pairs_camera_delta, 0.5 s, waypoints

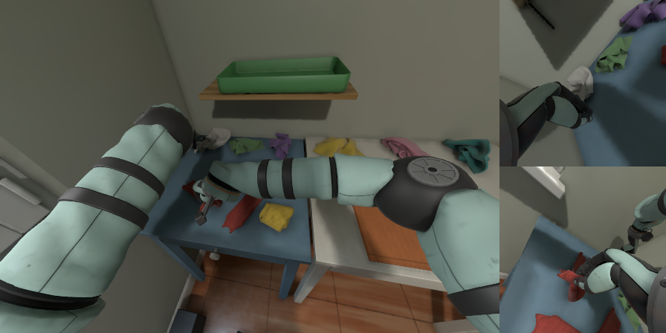R -129 107 502, 0 68 74, -75 -49 45, 0, tips 14 38 103, 19 48 105, 4 45 104. L -239 -81 707, 8 73 68, -27 67 -69, 0, tips 12 -35 104, 18 -42 105, 3 -41 105. Base. Head 17 29. Camera 1258, -8 -73 -68

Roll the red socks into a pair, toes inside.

R: position x=+0 y=+0 z=+0 thumb thumb_x=+3 thumb_y=+25 thumb_z=-14 index index_x=-3 index_y=-18 index_z=-9 middle middle_x=+0 middle_y=-8 middle_z=-4 | L: position x=-48 y=+0 z=+7 rotation rx=-0.1 ry=-1.5 rz=-1.2 thumb thumb_x=+1 thumb_y=-3 thumb_z=+0 index index_x=+0 index_y=+3 index_z=-1 middle middle_x=+0 middle_y=+1 middle_z=+0 | base forward=-5 left=-29 turn_left=-1.6
